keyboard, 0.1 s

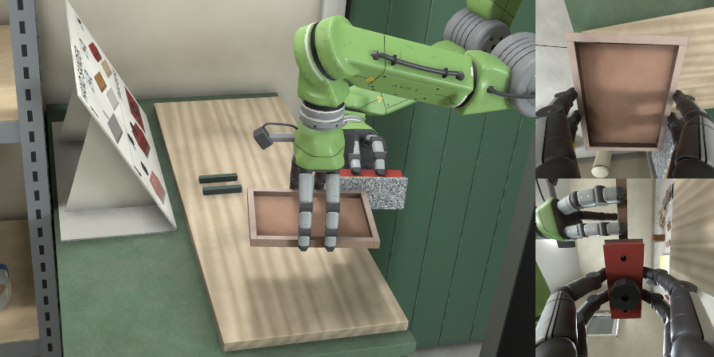R 195 712 1175, 6 0 -100, 1 100 0, 39, tips 18 -27 145, 18 28 146, -18 28 146, -18 -27 145. L 106 703 1075, 0 100 0, -6 0 100, 126, tips 18 73 146, 18 -72 146, -18 -72 146, -18 72 146. Base. Camera 870, 3 52 86, 100 -6 0

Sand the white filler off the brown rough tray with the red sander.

R> d19 w1 x15 L> x12
